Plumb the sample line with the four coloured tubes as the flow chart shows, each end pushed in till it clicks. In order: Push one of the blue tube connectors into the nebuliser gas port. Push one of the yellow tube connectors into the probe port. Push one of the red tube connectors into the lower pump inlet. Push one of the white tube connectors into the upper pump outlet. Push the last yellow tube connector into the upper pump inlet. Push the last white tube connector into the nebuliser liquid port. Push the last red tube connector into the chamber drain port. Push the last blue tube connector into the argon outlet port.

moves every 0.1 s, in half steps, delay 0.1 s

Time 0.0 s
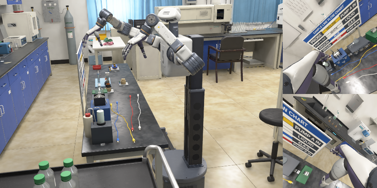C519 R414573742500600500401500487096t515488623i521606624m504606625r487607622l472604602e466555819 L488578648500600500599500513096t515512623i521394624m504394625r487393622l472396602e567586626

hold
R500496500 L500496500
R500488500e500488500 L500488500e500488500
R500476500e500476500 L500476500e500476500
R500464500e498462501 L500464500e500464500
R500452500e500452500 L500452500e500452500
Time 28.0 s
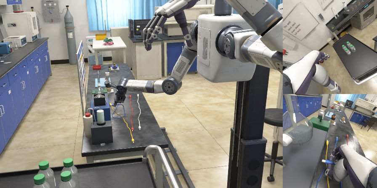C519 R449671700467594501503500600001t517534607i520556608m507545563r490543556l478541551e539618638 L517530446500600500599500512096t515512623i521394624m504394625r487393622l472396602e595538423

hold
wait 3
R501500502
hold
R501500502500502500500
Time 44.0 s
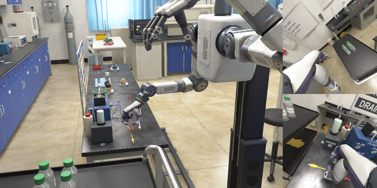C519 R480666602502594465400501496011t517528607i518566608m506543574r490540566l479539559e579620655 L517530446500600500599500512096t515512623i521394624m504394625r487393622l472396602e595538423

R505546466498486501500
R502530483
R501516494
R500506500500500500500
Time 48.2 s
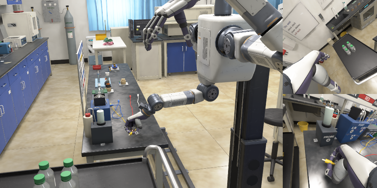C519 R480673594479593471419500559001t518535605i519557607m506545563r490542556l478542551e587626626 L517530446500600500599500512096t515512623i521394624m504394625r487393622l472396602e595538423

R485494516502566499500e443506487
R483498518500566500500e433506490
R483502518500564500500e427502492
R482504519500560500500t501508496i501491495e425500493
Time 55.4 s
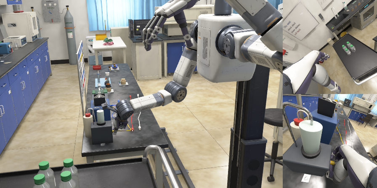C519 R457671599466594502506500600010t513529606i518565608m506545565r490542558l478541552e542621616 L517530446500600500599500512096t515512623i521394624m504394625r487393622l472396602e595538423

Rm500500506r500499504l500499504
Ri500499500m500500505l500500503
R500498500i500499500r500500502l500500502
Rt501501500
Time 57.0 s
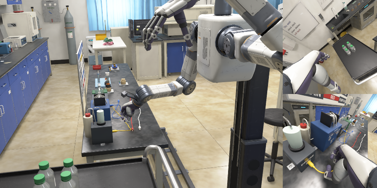C519 R472660612471594482447501585011t517528607i518566608m506543574r490540566l479540559e562619654 L517530446500600500599500512096t515512623i521394624m504394625r487393622l472396602e595538423

R517502552500434503500e527424634
R518510551498436501500e523414622
R517516550498434501500e514406612
R515524546500436500500e502408593
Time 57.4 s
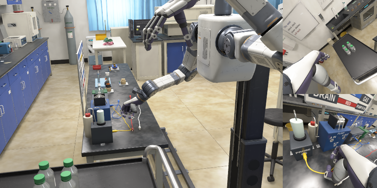C519 R475661621481594471417500556011t517528607i518566608m506543574r490540566l479540559e566604677 L517530446500600500599500512096t515512623i521394624m504394625r487393622l472396602e595538423

R512532543500434500500e488410578
R509538536498434501500e475418561
R508542531498434501500
R507542530498444501500
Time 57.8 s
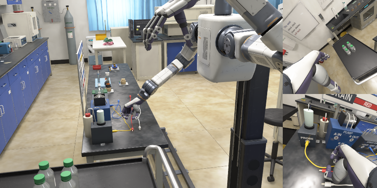C519 R478667627493594466402500521011t517528607i518566608m506543574r490540566l479540559e564592688 L517530446500600500599500512096t515512623i521394624m504394625r487393622l472396602e595538423

R506538528498456501500
R504528519498474501500
R502516509500488500500
R501508502
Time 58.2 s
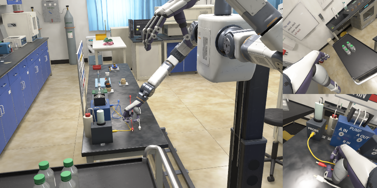C519 R479674632501594465400499495011t517528607i518566608m506543574r490540566l479540559e557583692 L517530446500600500599500512096t515512623i521394624m504394625r487393622l472396602e595538423

hold
hold
R500502500
hold
hold
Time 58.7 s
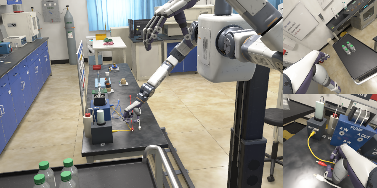C519 R480674632502594465400500495011t517528607i518566608m506543574r490540566l479540559e557583692 L517530446500600500599500512096t515512623i521394624m504394625r487393622l472396602e595538423

hold
R505508486t500501499i500498499
R508518474t501506497i501493497m500500499r500500498l500500499
R510526470t500503499i500497499m500501500r500500499l500499500
R508528477t500508497i501493497m500500498r500501498l500500498
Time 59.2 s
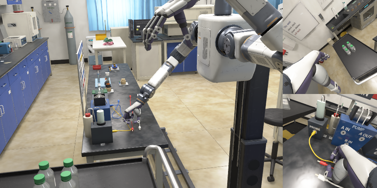C519 R481676629502594465400500494006t518531605i518562606m506543573r490540565l478539559e558587690 L517530446500600500599500512096t515512623i521394624m504394625r487393622l472396602e595538423

R505528486t500498502i500502502m500500501r500500501l501500501
R502524493
R503516498i499504502
R510512500
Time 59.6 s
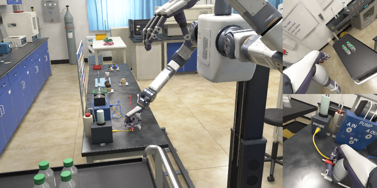C519 R481681627502594465400500495005t518532606i518563607m506543574r490540565l479539559e558590688 L517530446500600500599500512096t515512623i521394624m504394625r487393622l472396602e595538423

R513514500t499498500
R513516500
Rt498497501
hold
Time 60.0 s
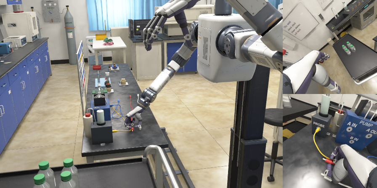C519 R482681627502594465400500494007t519532605i518564608m506543574r490540566l479539559e558590688 L517530446500600500599500512096t515512623i521394624m504394625r487393622l472396602e595538423

Rt498497502
R506518501
Rt498497502
Rt497497502
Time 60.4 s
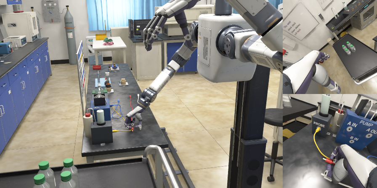C519 R482681627503594465400501494008t518530606i518564608m506543574r490540566l479539559e558590688 L517530446500600500599500512096t515512623i521394624m504394625r487393622l472396602e595538423

hold
Rt497498501
hold
hold
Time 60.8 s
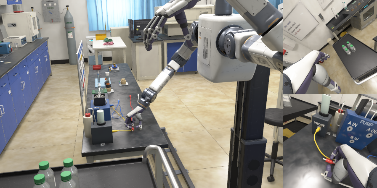C519 R483681627503594465400501495010t518528607i518564608m506543574r490540566l479539559e558590688 L517530446500600500599500512096t515512623i521394624m504394625r487393622l472396602e595538423

Rt497500500
hold
hold
Rt496500500
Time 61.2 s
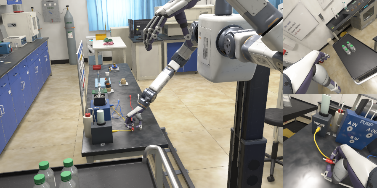C519 R483681626503594465400501495010t518529607i518564608m506543574r490540566l479539559e558590688 L517530446500600500599500512096t515512623i521394624m504394625r487393622l472396602e595538423

Rt496501500
hold
R504506502t497498501i500502500
R504490502
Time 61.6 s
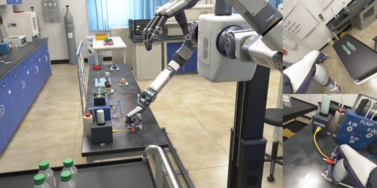C519 R483681626503594465400501495009t518529606i518564608m506543574r490540566l479539559e558590688 L517530446500600500599500512096t515512623i521394624m504394625r487393622l472396602e595538423

R512476506t497498500
R531470512t498499500
R549484516t502500500
R555504517t503500500
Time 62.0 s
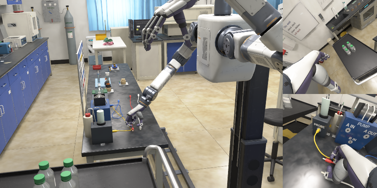C519 R485678627502594465400500495012t515527607i518566608m506543574r490540566l479539559e561587690 L516530446500600500599500512096t515512623i521394624m504394625r487393622l472396602e595538423

R542524513
R522534506
R511532502
R514518502
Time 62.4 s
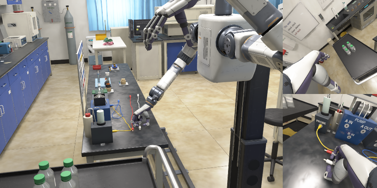C519 R493680630502594465400500495012t517527607i518566608m506543574r490540566l479539559e568587691 L517530446500600500599500512096t515512623i521394624m504394625r487393622l472396602e595538423

R524504505
R529500506
R531500505
R530500503
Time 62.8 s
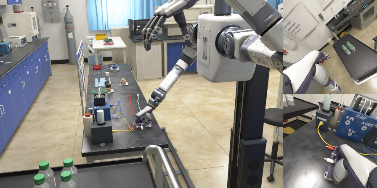C519 R498682631502594465400500495012t517527607i518566608m506543574r490540566l479539559e573588691 L517530446500600500599500512096t515512623i521394624m504394625r487393622l472396602e595538423

R521490504
R508470501
R484458502
R456458501500498500500
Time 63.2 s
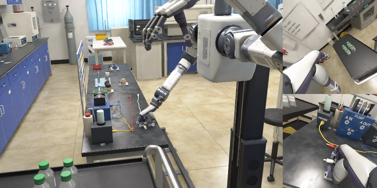C519 R501680631502594465400500495012t517527607i518566608m506543574r490540566l479539559e575586692 L517530446500600500599500512096t515512623i521394624m504394625r487393622l472396602e595538423

R431472504
R418484506
R422492506
R435494506
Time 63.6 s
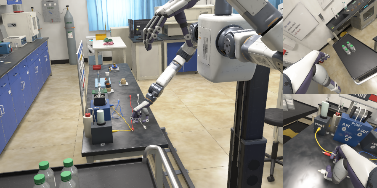C519 R490674632502594465400500494012t517527607i518566608m506543574r490540566l479539559e566582694 L517530446500600500599500512096t515512623i521394624m504394625r487393622l472396602e595538423

R457496502
R478502501
R494506499
hold
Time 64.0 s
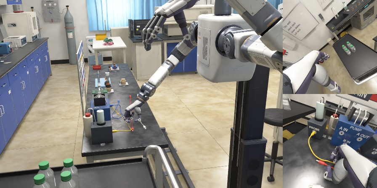C519 R481674632502594465400500494012t517527607i518566608m506543574r490540566l479539559e558582693 L517530446500600500599500512096t515512623i521394624m504394625r487393622l472396602e595538423

hold
hold
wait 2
R502510486500498500500t500503499i500498499e494508495
R505518474t501508497i501493497m500500498r500500498l500500498e495520486
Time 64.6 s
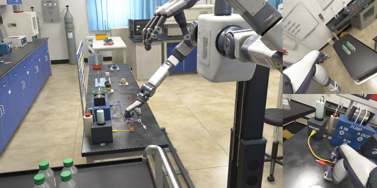C519 R481674632502594465400500494012t517527607i518566608m506543574r490540566l479539559e558583692 L517530446500600500599500512096t515512623i521394624m504394625r487393622l472396602e595538423

R503528468t500504499i500497499m500501500r500500499l500500499
R504530475t500508497i501493497m500500498r500501498l500500498
R502528486t499497502i499502502m500500502r500500501l500500501
R504522492t500496502
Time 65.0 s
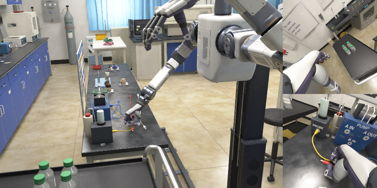C519 R481679628503594465400500493003t518534605i518561606m506544573r490540564l479539558e557587690 L517530446500600500599500512096t515512623i521394624m504394625r487393622l472396602e595538423

R504516499498500501500t500495502i499504502m500500502r500500502
R510510500
R510508503
R510508500
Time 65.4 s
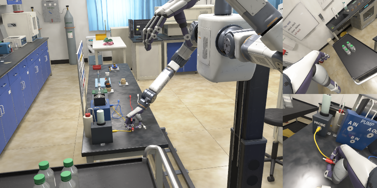C519 R482682627502593464400500493008t517530607i518564608m506543575r490540566l479539559e558590688 L517530446500600500599500512096t515512623i521394624m504394625r487393622l472396602e595538423

hold
hold
hold
Rt500505500i500496501
hold
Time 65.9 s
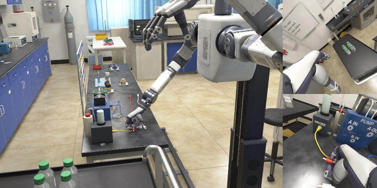C519 R483682627502593464400499493009t517530607i518565607m506543575r490540566l479539559e560590688 L517530446500600500599500512096t515512623i521394624m504394625r487393622l472396602e595538423

Ri500495501
Ri501495500
Ri501495500
Rt500499500i500499500
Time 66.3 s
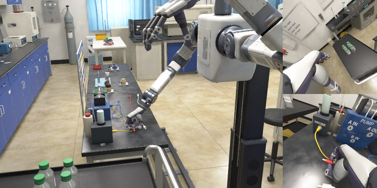C519 R483682627502593464400499493002t517535607i518560608m506543574r490540566l479539559e560590688 L517530446500600500599500512096t515512623i521394624m504394625r487393622l472396602e595538423

Rt500501498i500497499m500500499r500500499
Rt501505496i501494497m500500497r500500497l500500498
Rt501507496i501492497l501500497
Rt501507497m500500497r500500497
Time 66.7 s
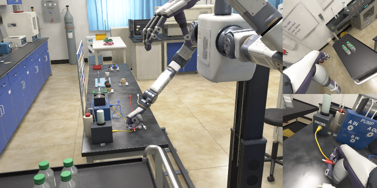C519 R483682627502593464400499493001t518535605i519558607m506543572r490540564l478539558e560590688 L517530446500600500599500512096t515512623i521394624m504394625r487393622l472396602e595538423

R501502502m500500497r500500497l501501498
R500490503502508499500i501492497m500500497r500500497l501501498
R499476506502516499500t500507497m500500497r500500497l500500498
R496464505499536498500t500508496m500500497r500500497l500500498
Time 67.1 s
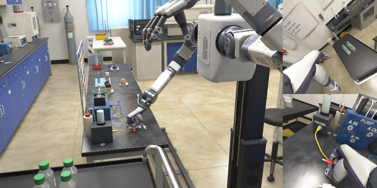C519 R483681627501594465400500495000t518535606i518557608m506543569r490540561l479540555e562591688 L517530446500600500599500512096t515512623i521394624m504394625r487393622l472396602e595538423

R493460510500552500500
R489462516500562500500i502492496m500500497r500501497l500501498e566550468
R484466522501566502500e556552458
R479474526500566500500e540556450
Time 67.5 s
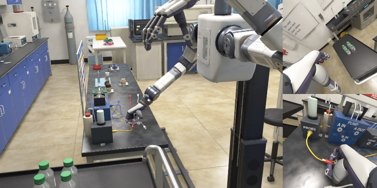C519 R482675629492593465403500523000t518535606i518557608m506543566r490540558l479540553e571596685 L517530446500600500599500512096t515512623i521394624m504394625r487393622l472396602e595538423

R477484527500566500500m500501498r500501499l500501499e530560440
R474494529500566500500e517562432
R474500529500566500500
R473504527500566500500r499502499
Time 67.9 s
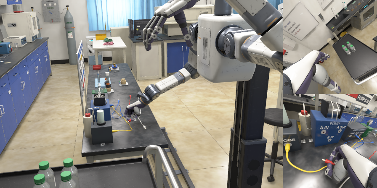C519 R477671634478593472421500561001t518535606i520557608m506544563r490542556l478542551e577607675 L517530446500600500599500512096t515512623i521394624m504394625r487393622l472396602e595538423

R473508527502564499500
R472510526502564499500e472548419
R473510527502564499500e461540424
R471510529500558500500
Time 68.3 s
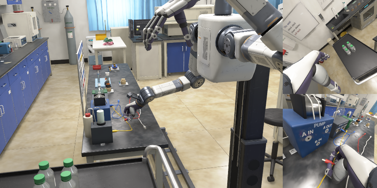C519 R472672640469593483453500588001t518535606i520557608m506544563r490543556l478542551e575617660 L517530446500600500599500512096t515512623i521394624m504394625r487393622l472396602e595538423

R473508527500548500500 L500500500
R479506518500528500500
R485502506
R490502500503502500500
